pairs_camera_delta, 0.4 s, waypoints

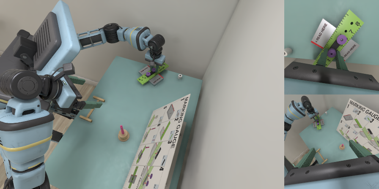R -181 -6 579, 51 9 86, 61 66 -43, 110. L 76 -161 1075, 0 55 84, -88 -39 26, 26. Base. Camera 862, 0 -55 -84

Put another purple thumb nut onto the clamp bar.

R: position x=+0 y=+0 z=+1 | L: position x=+0 y=+1 z=+2 rotation rx=+0.0 ry=+29.5 rz=+44.9 grip=-26 | base forward=+0 left=+0 turn_left=+0.0
